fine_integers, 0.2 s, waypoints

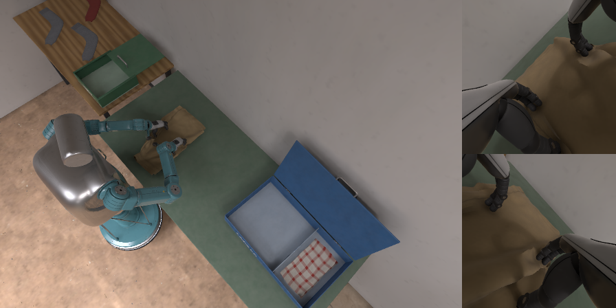R 521 -70 21, 2 1 -100, 99 12 2, 70, tips 15 4 124, 21 89 126, 4 89 125. L 517 99 20, 2 0 -100, -100 8 -2, 70, tips 15 -5 124, 22 -89 126, 4 -89 125. Base. Camera 100 -841 1827, 32 25 -91, 70 -72 4
52068,-7009,2114,20717,23492,234,7028,1533,379,12435,2091,8874,12568,417,8941,12534,51735,9850,2005,-21188,23064,-241,6980,1518,-456,12449,2156,-8939,12588,396,-8934,12527,0,0,0

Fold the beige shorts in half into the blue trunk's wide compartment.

52061,-7007,1822,20738,23505,205,6988,1544,390,12438,2087,8894,12567,423,8899,12549,51737,9853,1784,-21187,23064,-237,6985,1523,-451,12448,2152,-8958,12586,400,-8953,12529,0,-8,3
